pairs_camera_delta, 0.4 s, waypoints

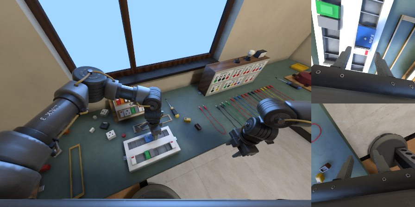R 386 233 575, 0 67 74, 11 74 -67, 50. L -12 179 678, 0 67 74, -36 -69 63, 58. Base. Head 0 48. Camera 705, 0 -67 -74

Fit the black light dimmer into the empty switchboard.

R: position x=+0 y=+0 z=+0 rotation rx=+0.0 ry=+0.2 rz=+0.0 | L: position x=-158 y=-17 z=+10 rotation rx=+0.1 ry=+9.3 rz=+10.3 grip=+2 | base forward=+0 left=+0 turn_left=+0.0 | head pan=-0.1 tilt=+0.0
